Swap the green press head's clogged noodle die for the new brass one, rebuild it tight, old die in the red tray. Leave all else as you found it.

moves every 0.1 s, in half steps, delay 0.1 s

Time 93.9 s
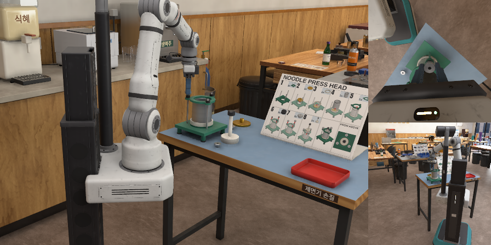C519 R504616705500600500485500599029e473520626

R500492500502382501500
R500492500500424500500
R500496500500470500500
hold
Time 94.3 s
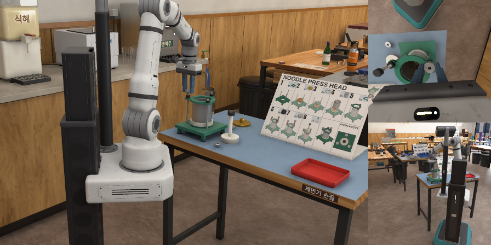C519 R504615705500600500421500561029e472520625

hold
hold
R500492500
R504484495500504500500
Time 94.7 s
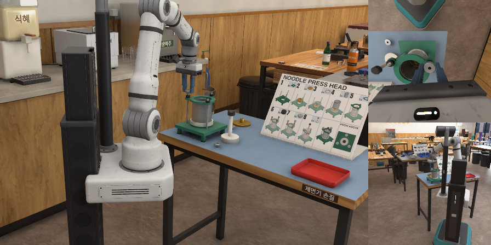C519 R504615705500600500420500559029e472520625

R522478476500526500500
R541478453500552500500
R561486430500578500500
R573496417498592499500
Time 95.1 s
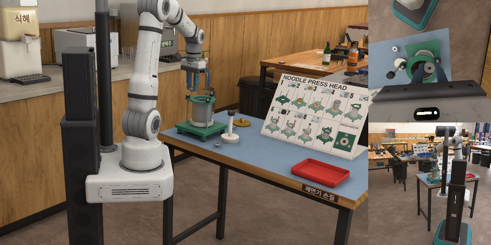C519 R512611696500600501444499583029e472519619

R579504412498598499500
R579510412498598499500
R572530418498592499500
R564552425498582499500
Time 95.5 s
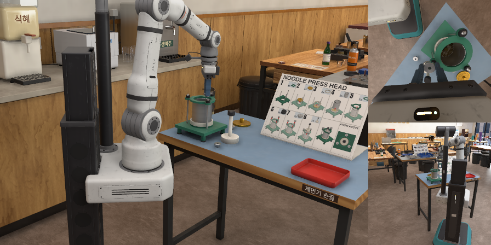C519 R526612680500600501502499600029e472518614

R556578437498570499500
R548590444498562499500
R545598448498558499500
R545598448498556499500
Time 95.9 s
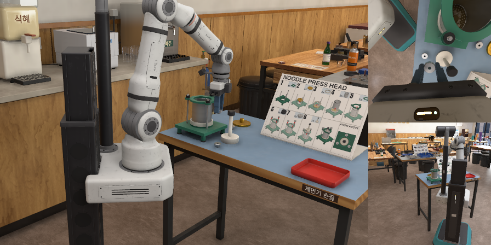C519 R537628668500600500549500587029e478519615

R545600448498556499500
R542598452498552499500
R531594464498540499500
R520586475500526500500
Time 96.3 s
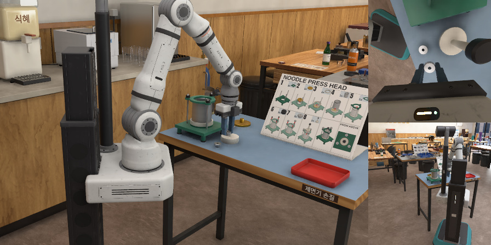C519 R546649658500600500578500562029e491523621

R508564489500514500500
R504540495501504498515
R500518500500500497500
hold
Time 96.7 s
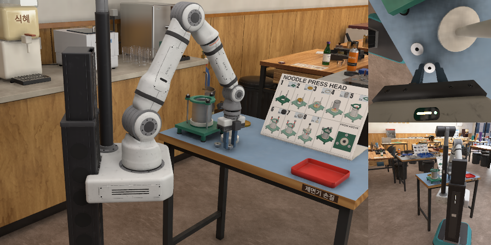C519 R548661655500600500583500555029e501527625

hold
R500500500
R500500500
hold
hold
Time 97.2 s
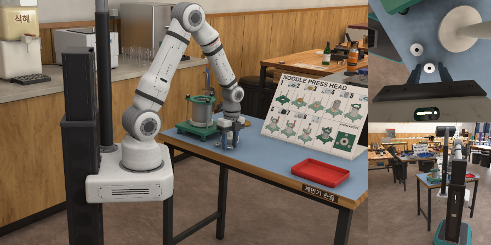C519 R548661655500600500583500555044e501528626

R498472503500504500490
R493444510500512500500
R485422521500526500500
R477414532500540500500
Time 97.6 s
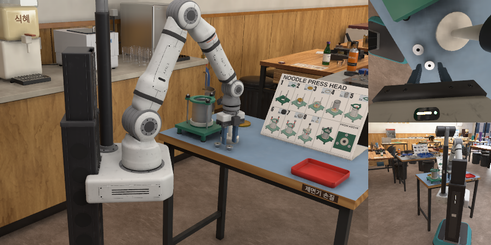C519 R547654657500600500587500550037e497525624

R471410540500548500500
R467410543500552500500
R468412544502554501500
R468414544500554503500
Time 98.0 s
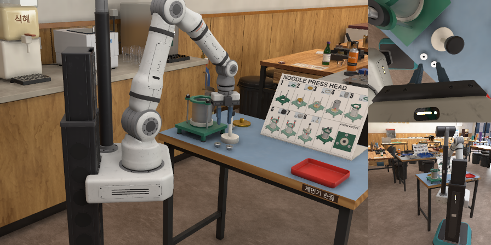C519 R540633666501600500599499512034e482520618

R468412544499554502500
R466414547499556502500
R461426553500566500500
R457442560500576500500
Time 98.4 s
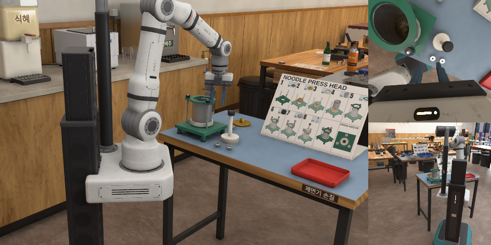C519 R534617674500600500597500477034e476519615

R458464558500572500500
R465480549502560501500
R480492528502536501500
R495496511
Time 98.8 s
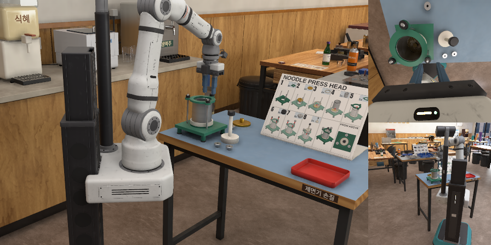C519 R526610685500600500576500435034e473518616

R499500502
hold
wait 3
R500510500
R500522500
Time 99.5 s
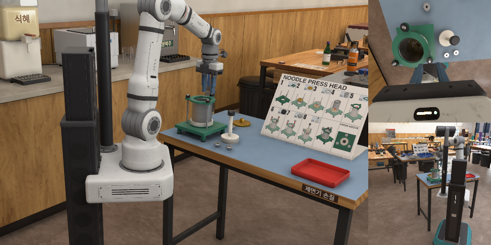C519 R525610686500600500575500434034e473518616

R500536500
R500542500
R500538500
R500526500500500500466
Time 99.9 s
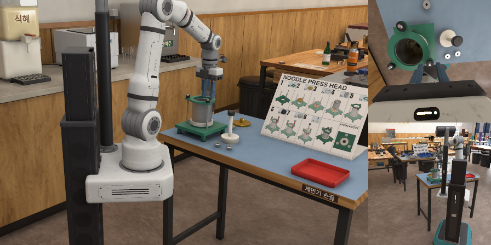C519 R525616686500600500575500434034e475519618

R500514500
R500506500
hold
hold
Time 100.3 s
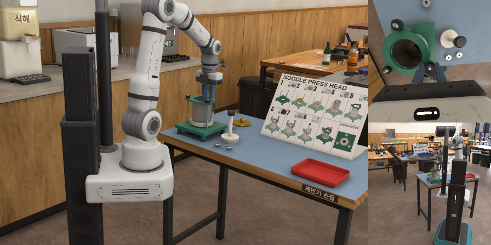C519 R526620686500600500575500434022e476519619

hold
R500492500
R500482500
R500472500
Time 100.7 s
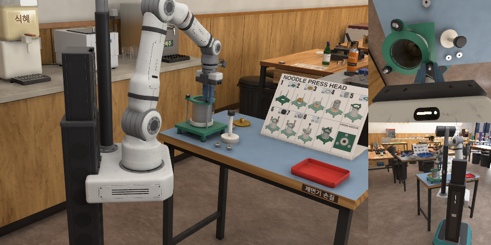C519 R526620686500600500575500434019e476519619

R505468496
R522470484
R542480466
R561508450
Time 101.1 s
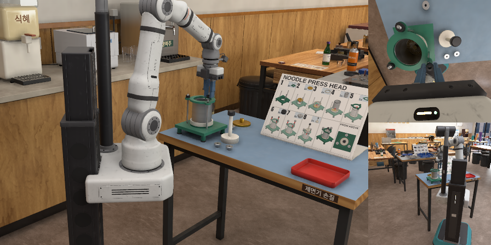C519 R527614685500600500575500434019e475519617

R570538445
R571560443
R567568445
R565572448
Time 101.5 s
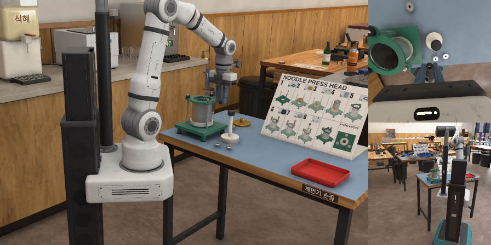C519 R541620674499600500575501434019e480520617

R562576451
R558580453
R556584454
R553588457
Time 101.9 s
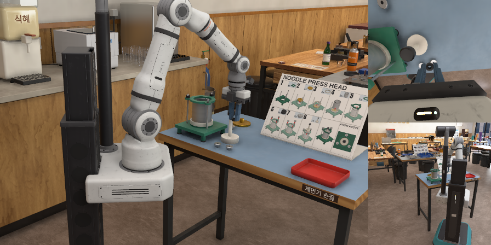C519 R554635664499600500575500434019e491523621

R547588462
R532584474
R518574486
R506554495
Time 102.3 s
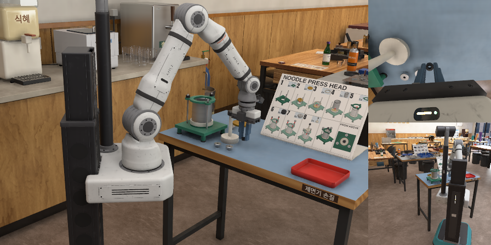C519 R563653656499600500575500434019e506529624

R501534498500500500515
R500516500
R500506500
hold
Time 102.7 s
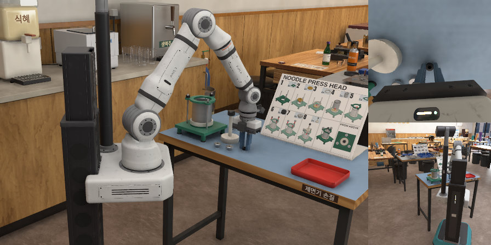C519 R564662655499600500575500434021e511533627

hold
hold
R498470503
R496438509500498500500
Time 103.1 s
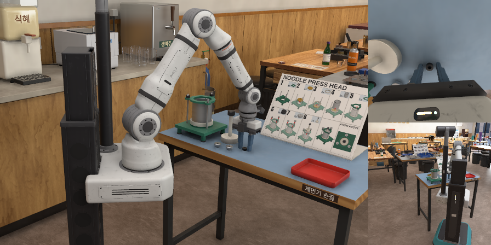C519 R564662655500600500575500434034e511533627

R490412517501492498500
R484404528500488500500
R481400536500486500500
R478400541500486500500
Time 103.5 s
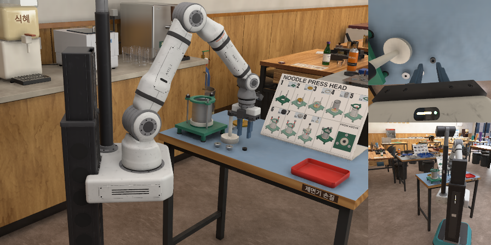C519 R562646659500600500578500437034e501527623

R473406547500482500500
R469414556499478502500
R461434571499472502500
R454454583502468501500
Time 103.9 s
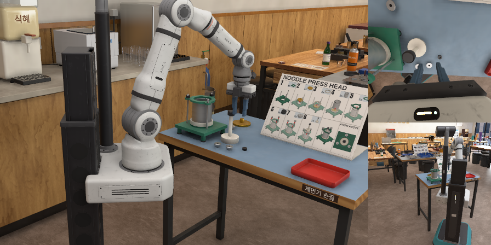C519 R557626669500600500585499448034e491523621

R450468590502466501500
R450472592500464500500
R449472594500464500500
R447472593502464501500
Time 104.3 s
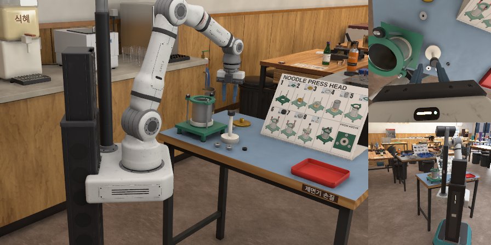C519 R547618686500600500595499470034e487523626

R449472591502464501500
R451474591502466501500
R458478578500472500500
R467482560500478500500
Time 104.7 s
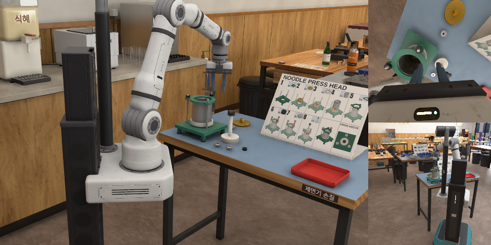C519 R536612706500600500600500495034e485524633

R481490533502486501500
hold
hold
hold
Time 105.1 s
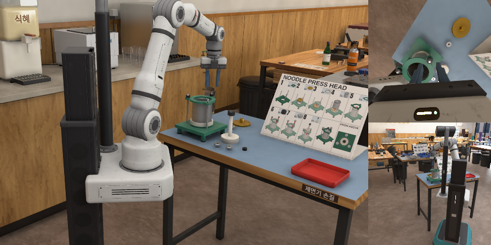C519 R531610714500600500600500506034e485526637

hold
hold
hold
R500510500
R500522500
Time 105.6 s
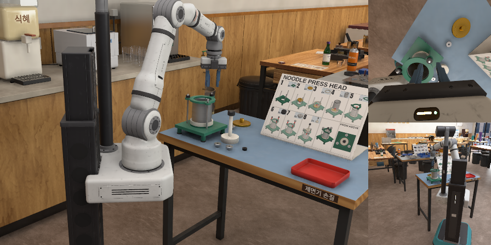C519 R531610714500600500600500506034e485526637

R500536500
R500542500
R498538499
R500526500500500500466
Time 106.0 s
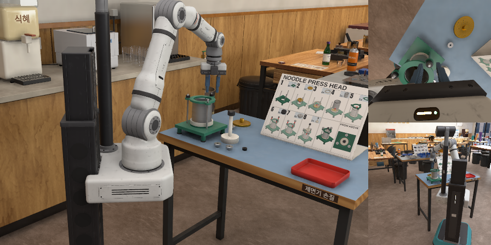C519 R531618714500600500600500506034e486527639

R500514500
R500506500
hold
hold
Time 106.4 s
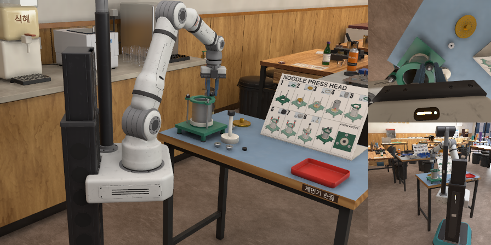C519 R531620714500600500600500506019e487527640

hold
hold
R500492500
R500482500
R500472500
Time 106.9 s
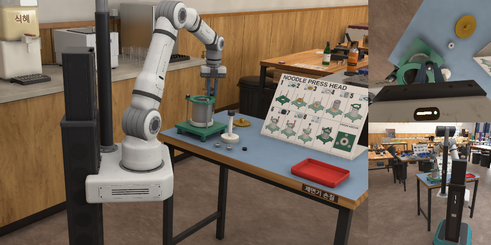C519 R531619714500600500600500506019e486527640

R504466501
R525470503
R551480508
R573512508
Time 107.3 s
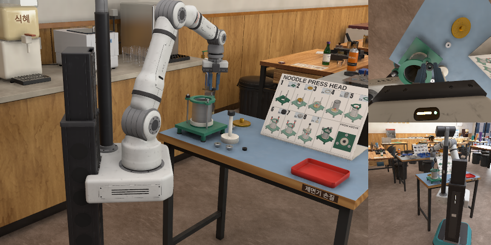C519 R536613714500600500600500506019e488528640

R582544510
R579566510
R573576508
R569580508
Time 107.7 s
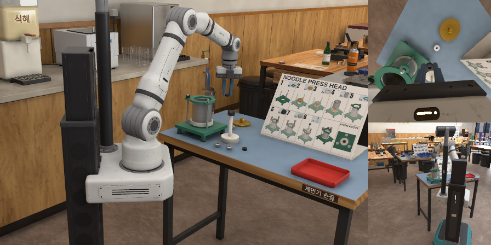C519 R552625717499600500600501506019e499535647

R569580508
R567580509
R567580509
R566582508
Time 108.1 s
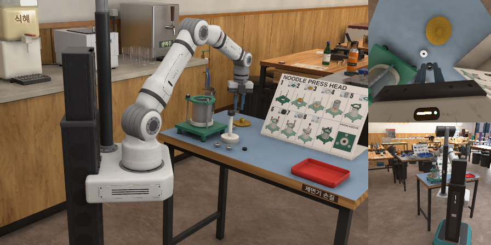C519 R565639718499600500600501506019e508543653

R562582506
R545576506
R526566504
R509548501
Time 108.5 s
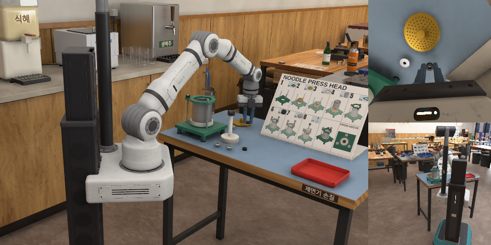C519 R576656720499600500600501506019e518555659

R503530500501500498515
R500514500
R500504500500500500500
hold
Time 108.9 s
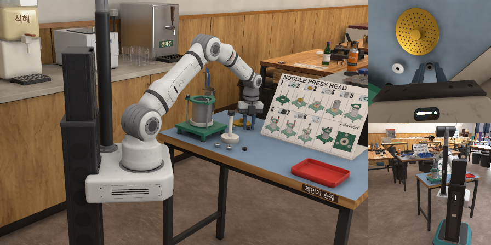C519 R577662720500600500600500506031e520559660

hold
hold
R491470499500502500500
R481438496500506500500
R459414492500512500500
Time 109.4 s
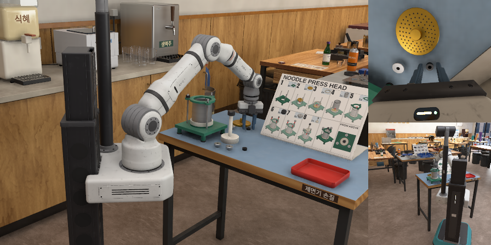C519 R576660720500600500600500506034e520558660

R442410488500518500500
R432408488500522500500
R429408486500522500500
R429410486499522502500
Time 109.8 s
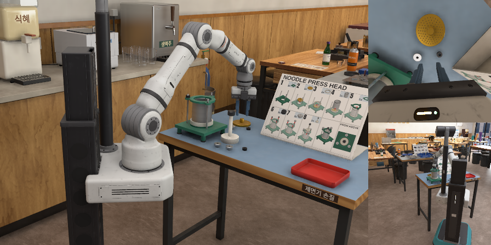C519 R566642718500600500600500494034e510545654

R432410485499522502500
R429410486499522502500
R425414485499522502500
R413430484499526502500
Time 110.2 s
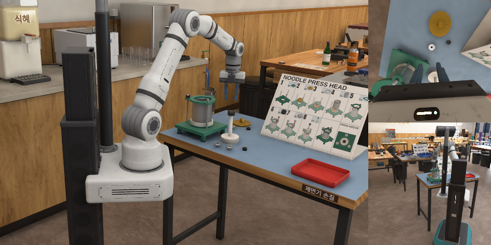C519 R551623714500600500598500478034e497533645

R402452481499530502500
R392472478500534500500
R388484478500534500500
R388490478499534502500
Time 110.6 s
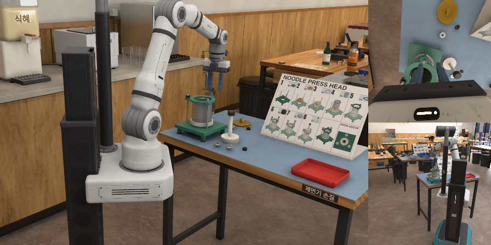C519 R532612711500600500591500458034e484525635

R392492478499534502500
R405492481499530502500
R425494485499522502500
R459496492499512502500
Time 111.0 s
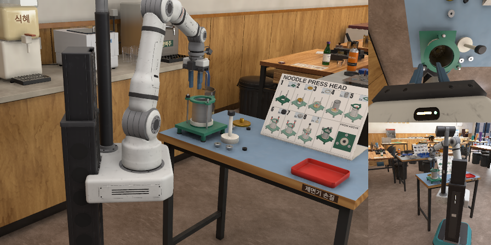C519 R509610706501600500578500438034e474520626

hold
R500500500
hold
hold
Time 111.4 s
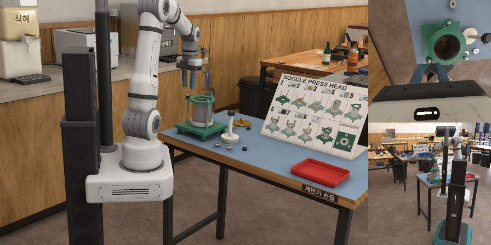C519 R504610705500600500575500434034e472520624

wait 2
R500510500
R500522500
R500536500
R500542500
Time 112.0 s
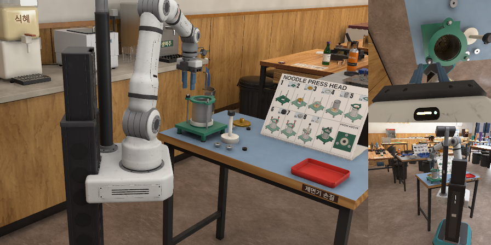C519 R504612705500600499575500434034e472520624

R500538500
R500528500500500500466
R500514500
R500506500
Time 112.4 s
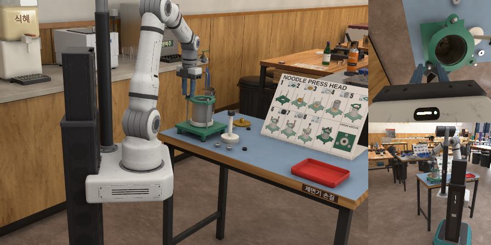C519 R504620705500600499575500434034e473521627

hold
hold
hold
R500492500
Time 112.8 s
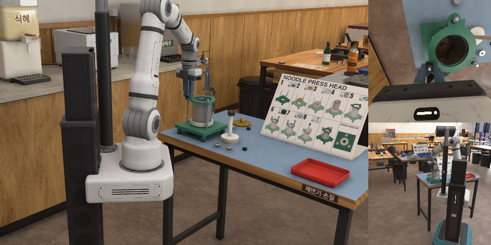C519 R504620705500600499575500434019e473521628

R500482500
R500472500
R502468504
R513472527
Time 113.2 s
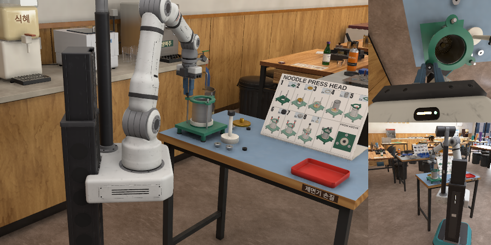C519 R504616705500600500575500434019e473520626

R527482552
R541508579
R547536591
R543564583
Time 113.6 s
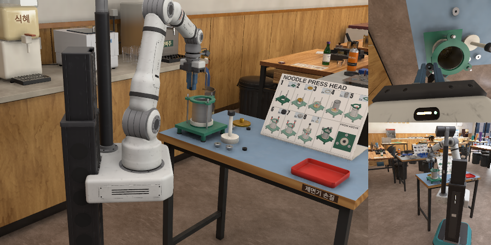C519 R509614714500600499575500434019e476523634

R536584570
R529598558
R527606552
R525608548
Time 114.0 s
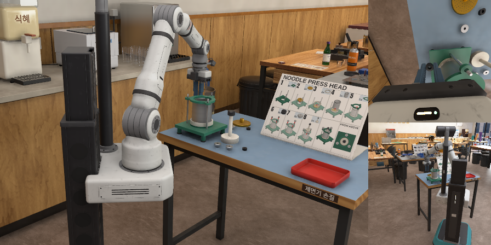C519 R517633731499600499575500434019e486536656

R523606544
R518600533
R512590521
R506564509
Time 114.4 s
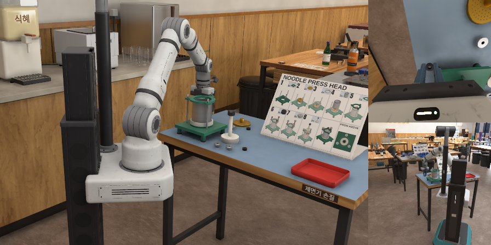C519 R521652739499600499575500434019e491545666

R500540503503502500515
R500518500
R500508497500500500500
hold
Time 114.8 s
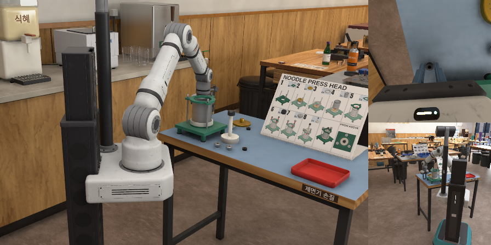C519 R522662740500600500575500433033e493550670

R500500500
hold
hold
hold
R500466497
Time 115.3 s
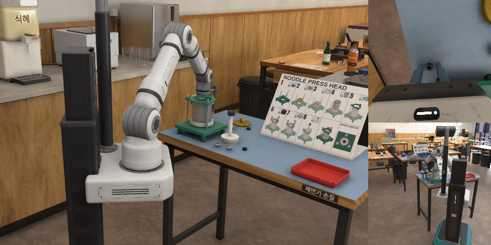C519 R522662740500600500575500434034e493550670

R500432493500498500500
R503402482501494498500
R508394471500490500500
R510388463500486500500
